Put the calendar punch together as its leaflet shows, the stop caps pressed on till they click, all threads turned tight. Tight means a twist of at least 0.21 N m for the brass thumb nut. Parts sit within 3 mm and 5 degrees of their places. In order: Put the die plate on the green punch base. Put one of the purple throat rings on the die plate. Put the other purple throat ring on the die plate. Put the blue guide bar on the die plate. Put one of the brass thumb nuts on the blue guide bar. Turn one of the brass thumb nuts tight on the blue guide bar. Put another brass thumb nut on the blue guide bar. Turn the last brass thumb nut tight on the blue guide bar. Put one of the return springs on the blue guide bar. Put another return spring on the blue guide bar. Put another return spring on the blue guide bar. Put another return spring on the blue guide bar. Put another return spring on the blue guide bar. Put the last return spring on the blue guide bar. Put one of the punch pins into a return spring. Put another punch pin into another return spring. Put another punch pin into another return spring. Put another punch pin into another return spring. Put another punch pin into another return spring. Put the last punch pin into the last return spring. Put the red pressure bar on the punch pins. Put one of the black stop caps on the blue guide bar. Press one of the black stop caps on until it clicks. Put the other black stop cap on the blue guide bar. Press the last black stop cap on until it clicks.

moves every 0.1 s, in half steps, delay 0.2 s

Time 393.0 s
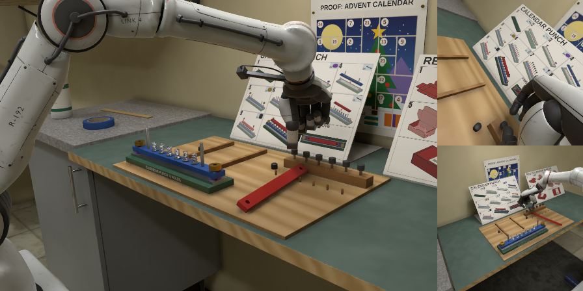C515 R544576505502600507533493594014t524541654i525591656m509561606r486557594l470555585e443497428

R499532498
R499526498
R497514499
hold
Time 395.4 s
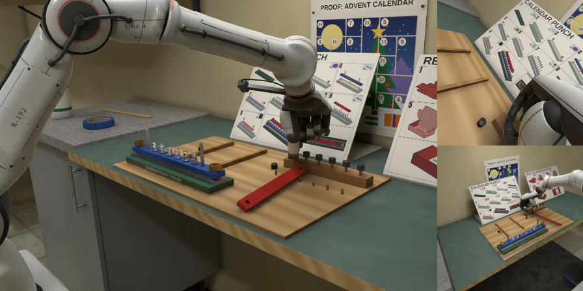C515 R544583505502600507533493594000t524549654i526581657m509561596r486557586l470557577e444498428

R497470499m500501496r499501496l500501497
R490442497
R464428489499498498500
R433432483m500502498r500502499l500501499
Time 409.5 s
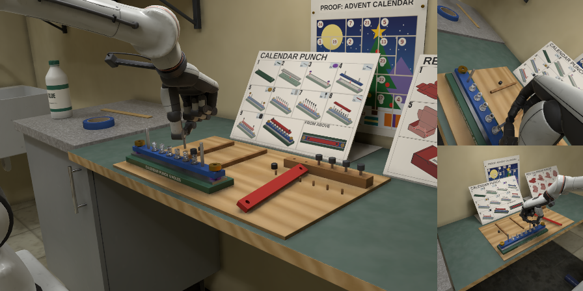C515 R478565495502600507533492594002t525550654i526581657m509564589r485560580l469559572e387483402

R499526498
R500526500
R500524500
R499518498
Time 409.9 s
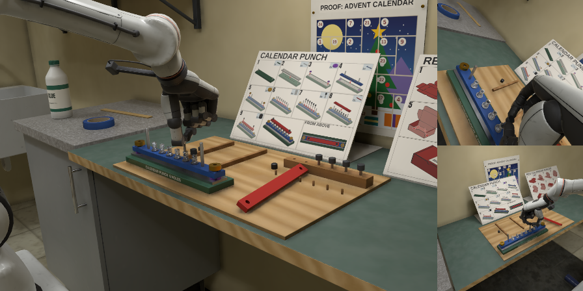C515 R478571495502600507533493594002t525550654i526581657m509564589r485560580l469559572e388482403

hold
hold
hold
hold
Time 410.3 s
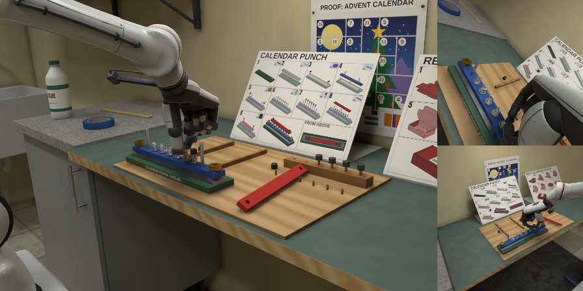C515 R478574495502600507533493594002t525550654i526581657m509564589r485560580l469559572e389482403

hold
R500506500
R500512500
hold
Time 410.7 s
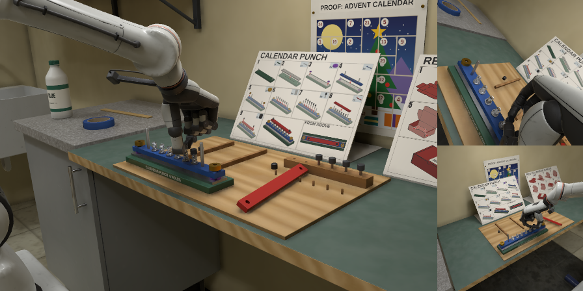C515 R478574495502600507533493594002t525550654i526581657m509564589r485560580l469559572e389482403

hold
hold
hold
R501500497
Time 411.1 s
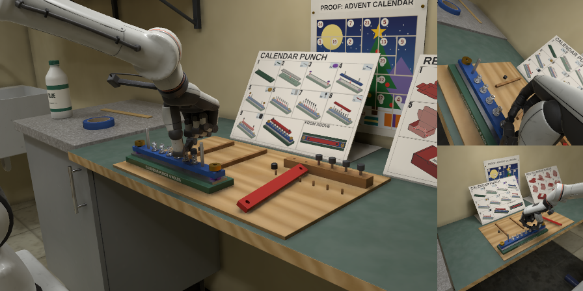C515 R478576495502600507533493594002t525550654i526581657m509564589r485560580l469559572e389482403

R501502497
hold
hold
Rt501504498i501495498r500501499
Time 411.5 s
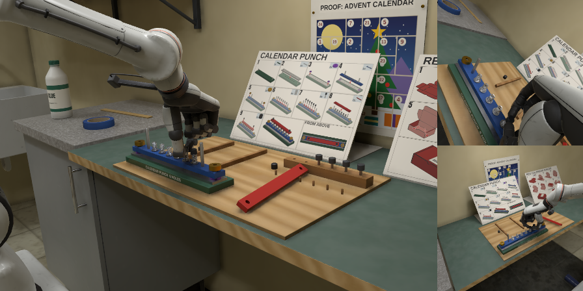C515 R479576495502600507533492594002t525550654i526581657m509564589r485560580l469559572e389482404

Rt500501499i500498499
Rt500499500i500501500r500499500
Rt500499500r500499500
Rt500498500i500502500
Rt500498500i500502500
Rt500494501i499507500m500499502r500500502l500499502
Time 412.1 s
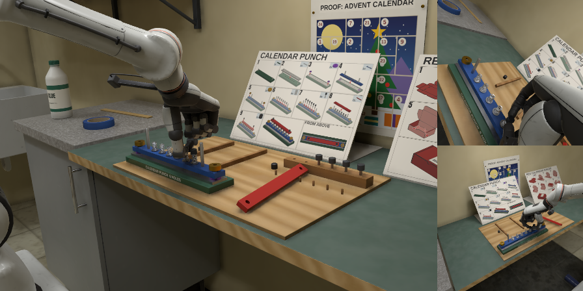C515 R479576495502600507533493594005t524548654i526583657m509564589r486560580l469559572e389482404

Rt500496500m500499508r500499505
Rt500498500i499504500m500497511l501497507
Rm500498510r500498509l501498504
Rm500500508l502497505
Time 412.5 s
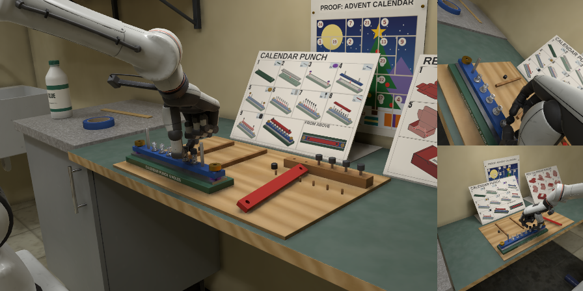C515 R479576495502600507533493594011t524543654i525590657m509562597r486559584l469558575e390482404

Rm500500503r500499506l501498504
Rm500501503r500500503
Rr500500503l500500503
hold
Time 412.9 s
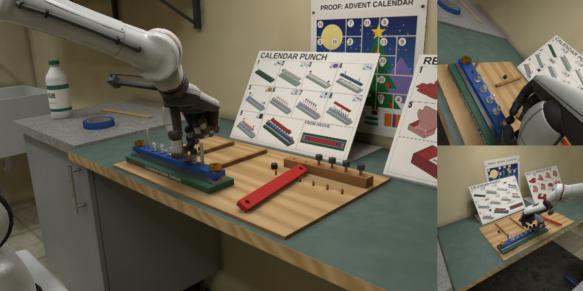C515 R479576495502600507533493594011t524543654i525590657m509561604r486557592l470554582e390482404

R500494500t500498500i500502500l500501502
R502474499l500501502
R506450498
R533438497
R562444496
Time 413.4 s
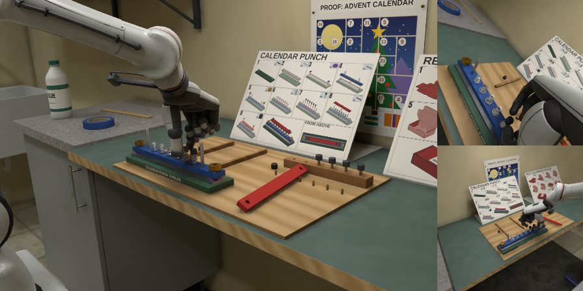C515 R479572495502600507533492594013t524542654i525592657m509562605r486557594l469555584e388482403

R585468494
R597492494
R604508494
R601512493
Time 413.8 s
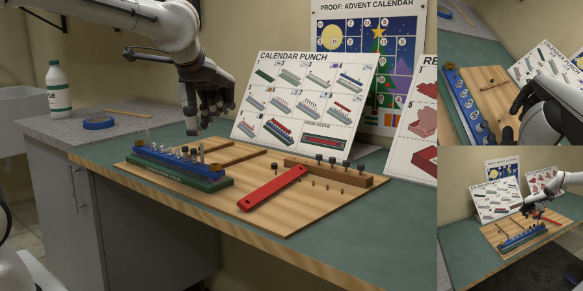C515 R493563494502600507533493594014t524542654i525592657m509562605r486557594l469556585e399482410

R599514493
R599514493
R601514493
R601514493
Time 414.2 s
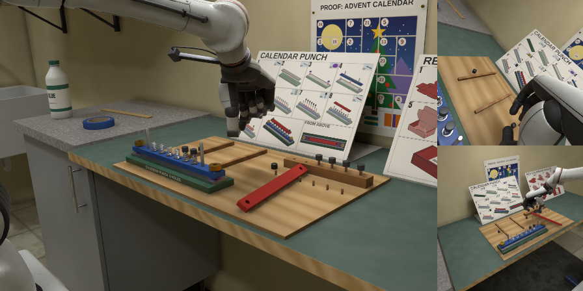C515 R515565493501600507533493594014t524542654i525592657m509562605r486557594l469556585e418485417

R599514493
R599514493
R599518493
R591522494
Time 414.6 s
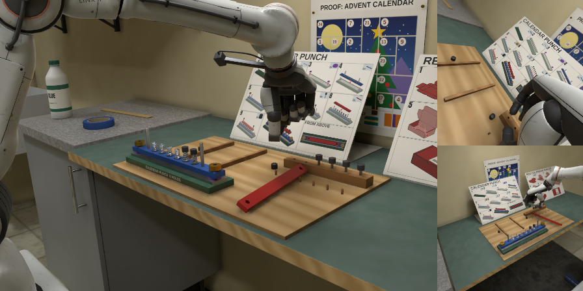C515 R538569492501600507533493594014t524542654i525592657m509562605r486557594l469556585e437493422

R566530494
R537532498
R515520499
hold
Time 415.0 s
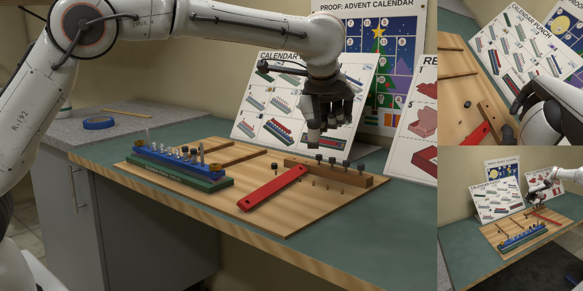C515 R554574491501600507533493594014t524542654i525592657m509562605r486557594l469556585e450501424

hold
hold
hold
hold
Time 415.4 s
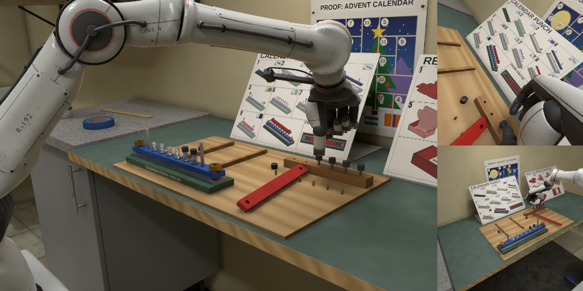C515 R557576491502600507533493594014t524542654i525592657m509562605r486557594l469556585e451502424

R498498501
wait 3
R497510499
R496524499
R497532499
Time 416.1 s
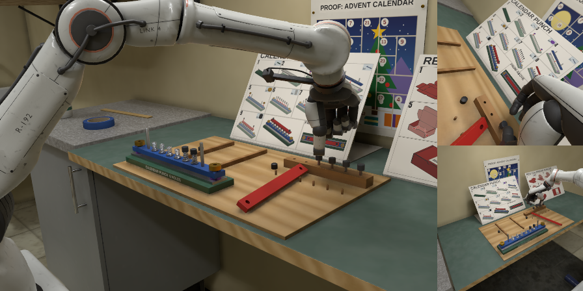C515 R557576491502600507533492594014t524542654i525592657m509562605r486557594l469556585e451502424

R498528501
R497514499
hold
hold
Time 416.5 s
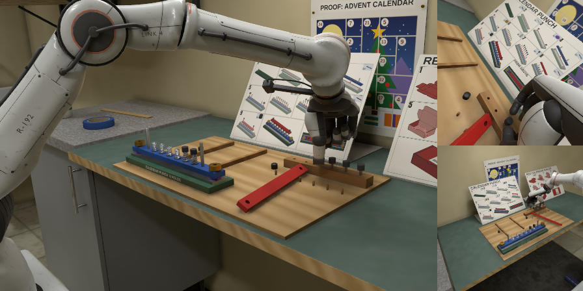C515 R557583491502600507533493594014t524542654i525592657m509562605r486557594l469556585e452502425

hold
Rt500504500i500497500
Rt500506500i500495500
Ri500495500
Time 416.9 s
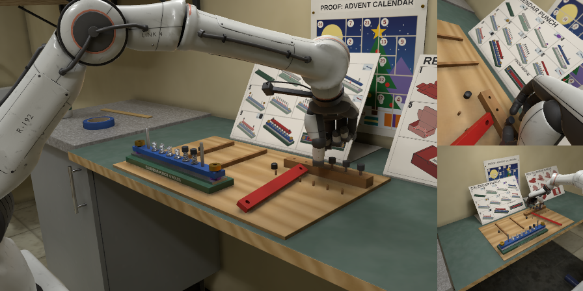C515 R556583491502600507533492594013t524542654i525591657m509562605r486557594l469556585e452502425

Ri501494500
Ri501494499
Rt500502500i501494499
Rt500502500i500495500
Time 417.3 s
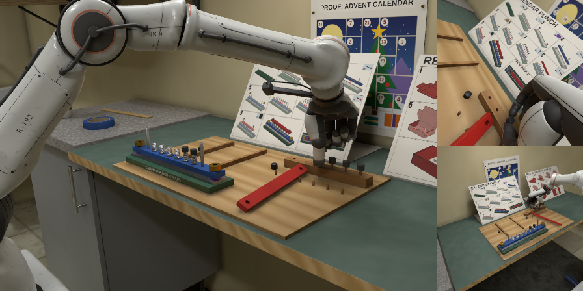C515 R556583491502600507533493594004t524548654i525584657m509562605r486557594l469556585e452502425

Rt500499500i500499500
Rt500502498i500498498m500500499r500500498l501500498
Rt501505497i501496497m500499495r500500496l501501496
Rt501506497i501495497r500500496
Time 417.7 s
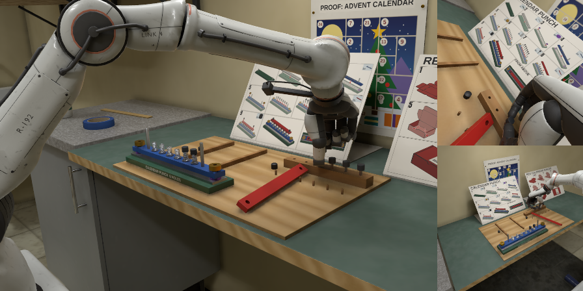C515 R556583491502600507533492594003t524547655i526582657m509562605r486557594l470556584e452502425

Rt501506498i501494498m500500495r500500496l501501496
Rm500500495r500500496l501501497
Rr500500496l501501497
Rt501506498m500500496r500501496l500501497
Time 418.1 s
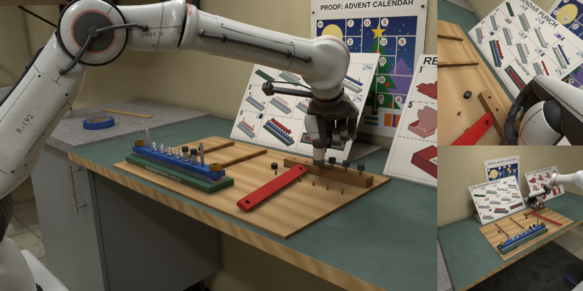C515 R556583491502600507533493594001t524549654i526581656m509561599r486557589l470557580e452502425

R498494501m500500496r500501496l500500497
R497472499m500500496r500501496l500501497
R492444501i501494497m500501496r499501496l500501497
R465428504
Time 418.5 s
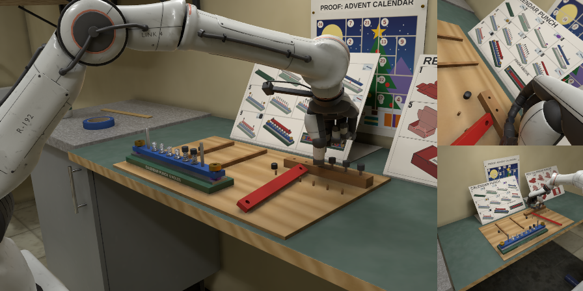C515 R556581491502600507533492594001t525549654i526581656m510561593r486558583l470558575e451502424

R433430508m500502498r499502498l500501498
R410448510
R398470512498500501500
R393484514m500501499r500502499
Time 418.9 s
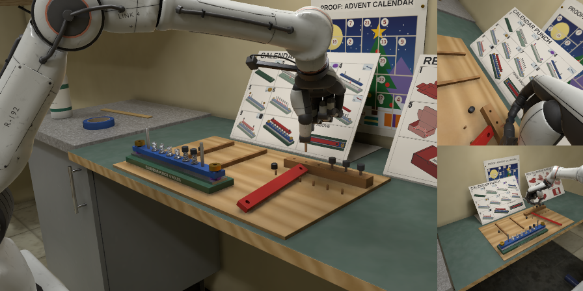C515 R544567493503600508533492594002t525549654i526581656m509563590r486559580l469560573e439493422

R391488514
R390488512
R392488512
R393488514
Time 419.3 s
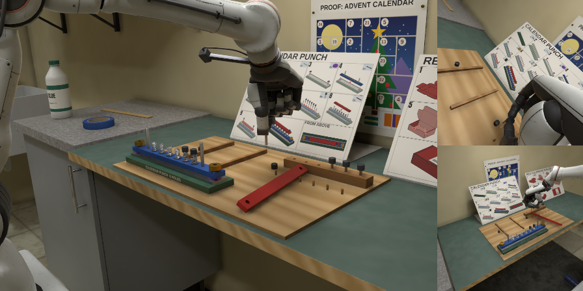C515 R520564496503600507534492594002t525549654i526581656m509564589r486561579l469560572e419485418

R391488514
R392488512
R392490512
R395494513
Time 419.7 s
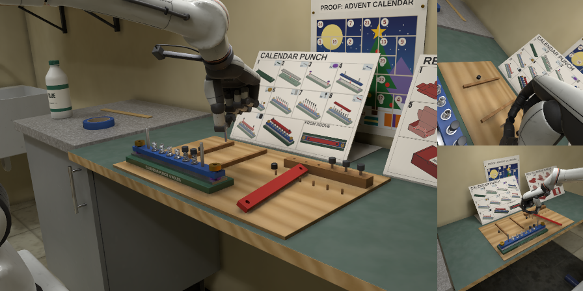C515 R497562499503600507534492594002t525549654i526581656m509564589r486561579l469560572e401482411

R399498514
R423512510
R451522504
R477518501
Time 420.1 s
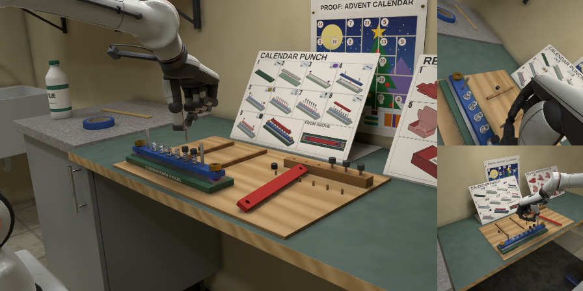C515 R477562501503600507534492594002t525549654i526581656m509564589r486561579l469560572e390482403

hold
hold
hold
hold
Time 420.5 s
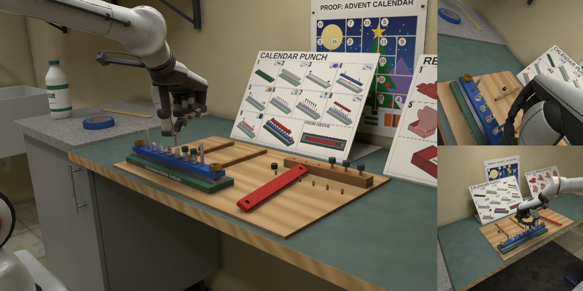C515 R472565502502600507533493594002t525549654i526581656m509564589r486561579l469560572e387483400

hold
R502500499
hold
hold
hold
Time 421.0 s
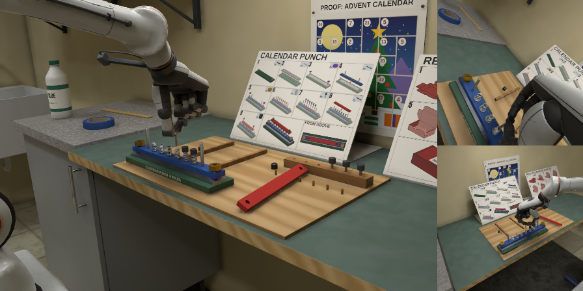C515 R473565502502600507533493594002t525549654i526581656m509564589r486561579l469560572e387483400

R499510498
R499520498
R499526498
R499526498
R499524498
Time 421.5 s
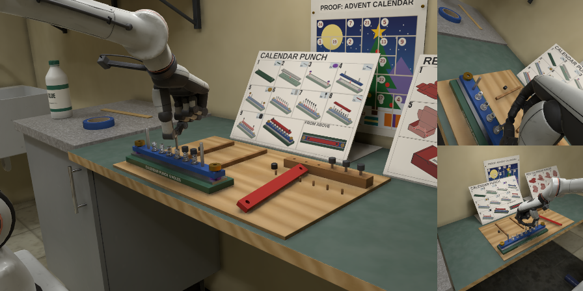C515 R473568502502600507533493594002t525549654i526581656m509564589r486561579l469560572e388483401

R499520498
R499514498
hold
hold
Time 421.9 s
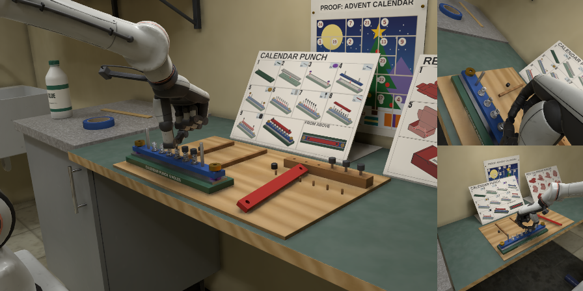C515 R473573502502600507533493594002t525549654i526581656m509564589r486561579l469560572e389482402

hold
R500504500
R500510500
R501510497
R501502497
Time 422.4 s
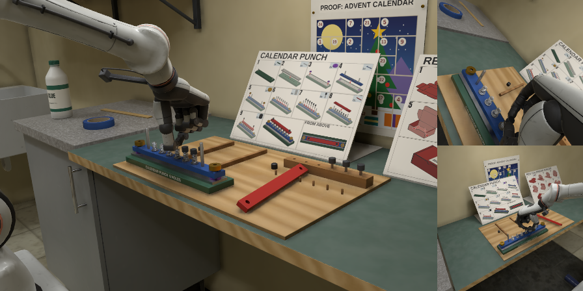C515 R473574502502600507533493594002t525549654i526581656m509564589r486561579l469560572e389482402

hold
hold
Rt500505499i501495498
Rt500502499i500498499
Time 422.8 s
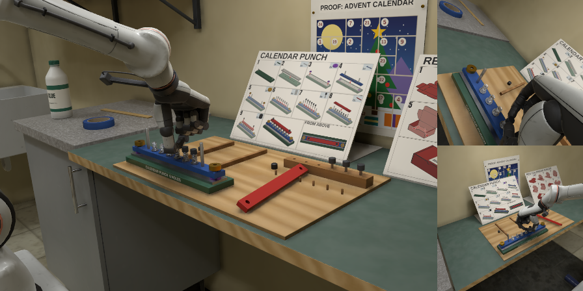C515 R473575502502600507533493594002t525549654i526581656m509564589r486561579l469560572e389482402

Rt500499500i500501500
hold
Rt500498500i500502500
Rt501498500i500502500
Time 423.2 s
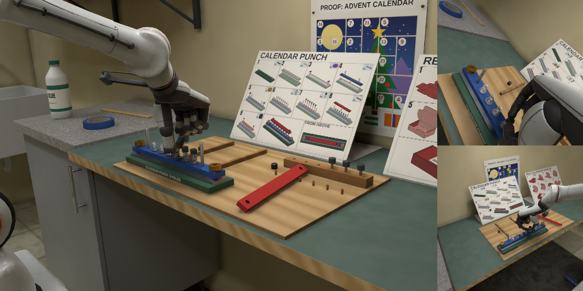C515 R473575502502600507533493594004t524548654i526582657m509564589r486561579l469560572e389482402

Rt500495500i499505500m500500501r500500501l500500501
Rt500496500i499506500m500499507r500499502l500500504
Rt499498500m500499508r500497509l501497507
Rm499500508r500498506l500498504
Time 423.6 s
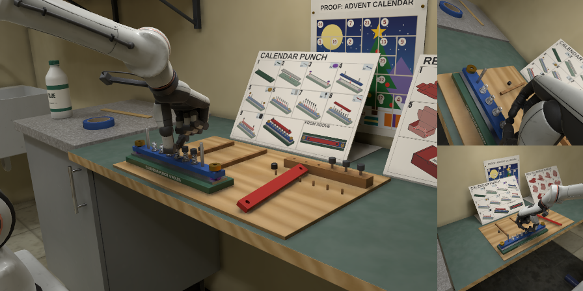C515 R473575502502600507533493594010t524544654i525586657m509564589r486561580l469560573e389482402

Rt500501500m499500508r500496506l501497507
Rm500500503r500498505
Rm500500503l501498504
Rm500500503r500500503l501500502
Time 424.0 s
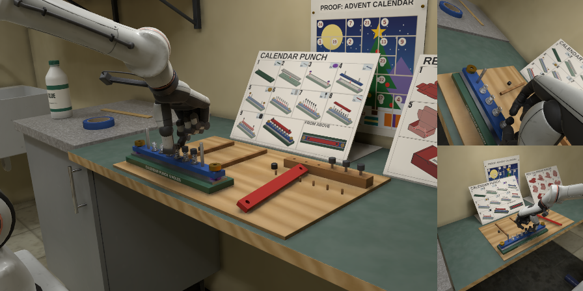C515 R473575502502600507533493594012t524543654i525590657m509563600r486557588l469556581e389482402

Rr500501502l501500502
R500498500t500498501i500502500r500501502
R502480499m500499502
R506454498t500498500
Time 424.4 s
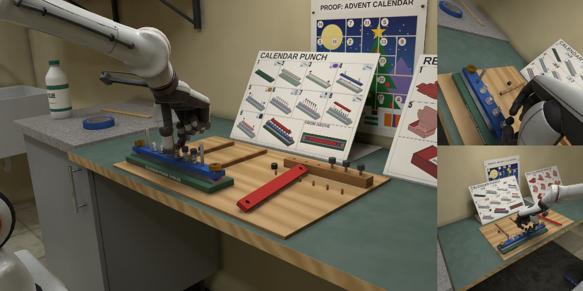C515 R473575502502600507533493594011t524544654i525590657m509563603r486556593l470555584e389482402

R531442491
R561450487
R585472483
R597490479
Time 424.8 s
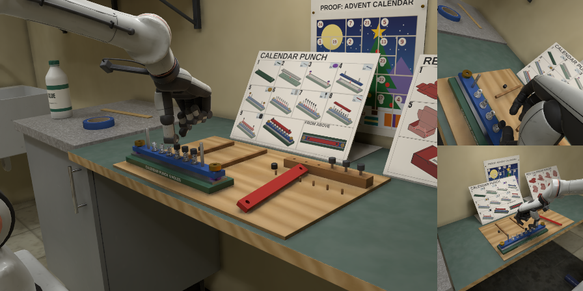C515 R477566501502600507533493594014t524542654i525592657m509562605r486557593l470555585e390482404

R602504477
R601510480
R599512481
R598510479
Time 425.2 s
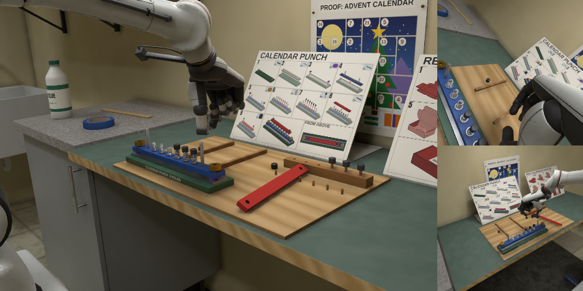C515 R496564497501600507533493594014t524542654i525592657m509562605r486557593l470555585e401482411

R598508479
R597510479
R598510479
R598510479
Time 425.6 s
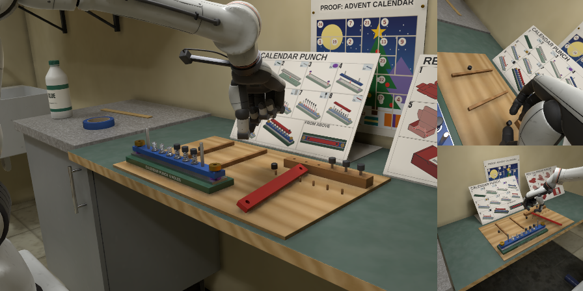C515 R521566492501600507533493594014t524542654i525592657m509562605r486557593l470555585e422486418

R599510481
R597510481
R597512479
R593518481
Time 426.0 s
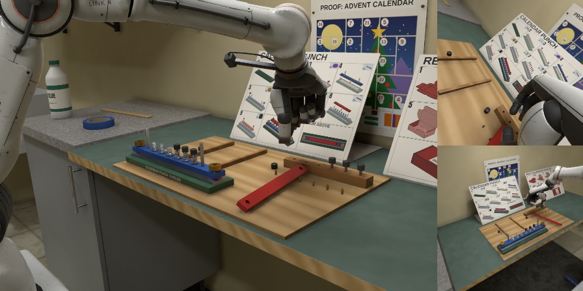C515 R543569488501600507533494594014t524542654i525592657m509562605r486557593l470555585e441495421

R573526485
R544532491
R518522496
hold
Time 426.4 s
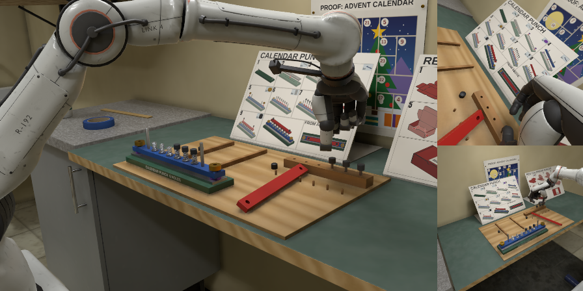C515 R560573485501600507533494594014t524542654i525592657m509562605r486557593l470555585e454504423

hold
hold
R498498501
R498502501
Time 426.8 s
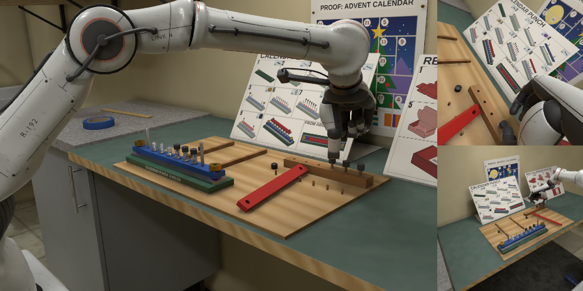C515 R563576484502600507533493594014t524542654i525592657m509562605r486557593l470555585e456505423

R498516501
R496526499
R497530499
R497522499
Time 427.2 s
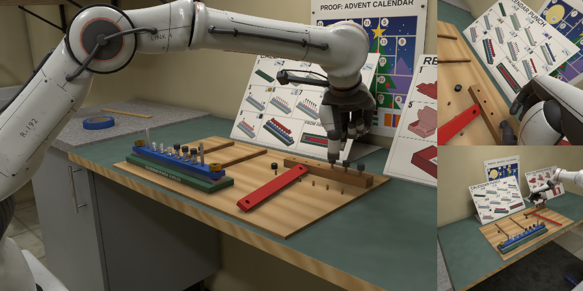C515 R563579485502600507533493594014t524542654i525592657m509562605r486557593l470555585e456505423

R497512499
hold
hold
hold
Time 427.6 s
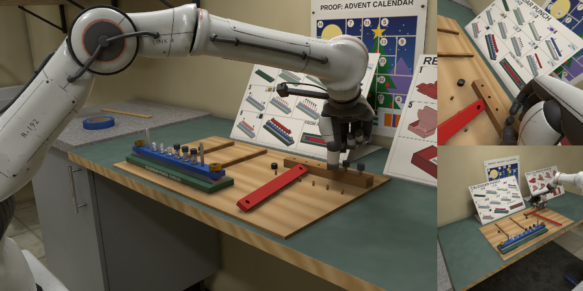C515 R563583484502600507533493594014t524542654i525592657m509562605r486557593l470555585e456506423

hold
hold
R496498501
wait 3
Rt500505500i500495500
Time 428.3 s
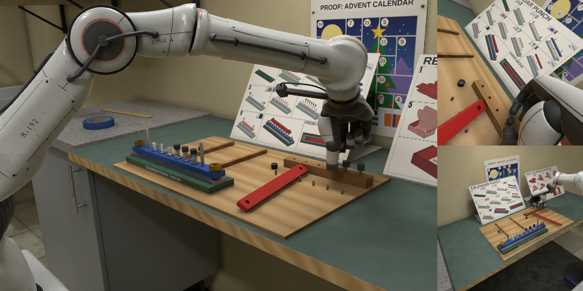C515 R562583485502600507533493594014t524542654i525592657m509562605r486557593l470555585e456506423

Rt500506500
Ri500495500
Ri501494499
Rt500501500m500500501
Rt500502500i501495500
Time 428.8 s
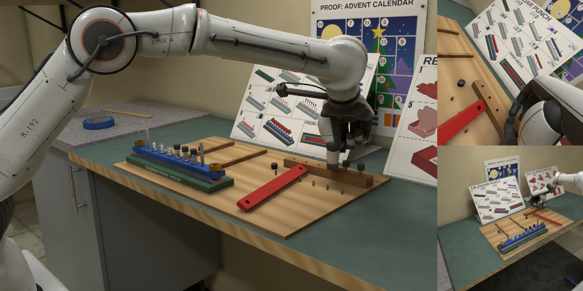C515 R562583485502600507533493594005t524547654i525586657m509562605r486557593l470555585e456506423

Rt500503500i500495500
Rt500499500i500499500
Rt500502498i500498498m500500498r500500499l500500498
R497498499t501505497i501496497m500499495r500500496l501500496
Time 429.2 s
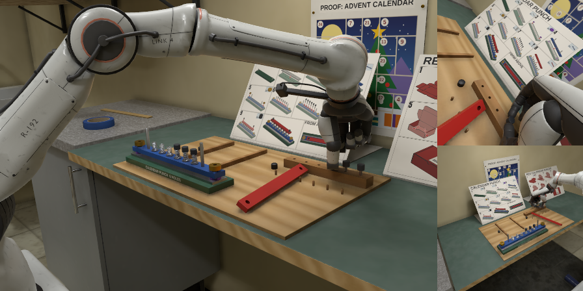C515 R562583485502600507533493594002t524548655i526582657m509562605r486557593l470555585e456506423

Rt501506497i501495497
Rt501507498i501494498m500500495r500500496l501501496
Rm500500495r500500496l501501496
Rr500500496
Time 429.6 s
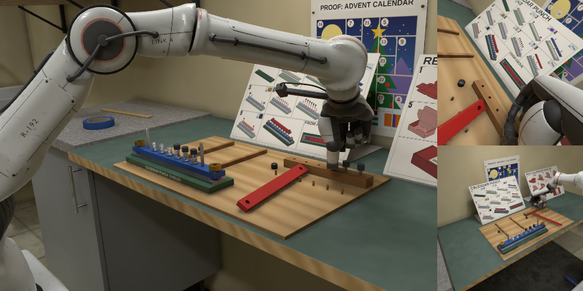C515 R562583485502600507533493594001t524549654i526581656m509561600r486557589l470556581e456505423

Ri501494497m500500496r500501496l500501497
R497488499m500500496r500501496l500501497
R497466499
R488444502m500501496r499501497l500501497
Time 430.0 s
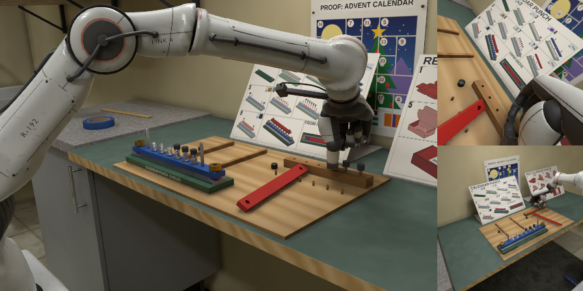C515 R562583485502600507533493594001t524549654i526581656m509561594r487557584l470557576e456505423

R463430509
R436434516
R418452520m500502498r500502498l500501498
R406470522
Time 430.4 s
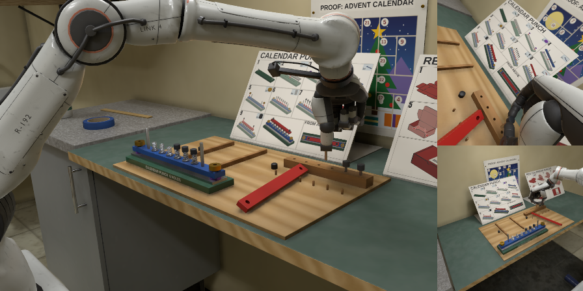C515 R557571486502600507533493594001t524549654i526581656m509562591r486558581l469558574e452502422

R400482524
R402486523r499502499
R402490523
R402488523
